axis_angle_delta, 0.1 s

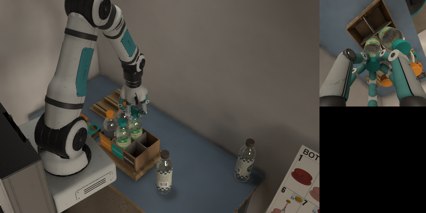R 443 198 214, 0 0 -100, -18 98 0, 32, tips 0 -24 146, 22 -7 146, 14 20 147, -15 20 147, -23 -8 147. Base. Camera -215 -757 1294, 47 57 -67, 78 -62 2

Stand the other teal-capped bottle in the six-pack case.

position: 0.0 0.0 0.4; gripper: 5.0; thumb: 0.0 -0.9 0.0; index: 1.0 -0.4 0.0; middle: 0.6 0.8 0.0; ring: -0.5 0.8 0.0; little: -0.8 -0.3 0.0
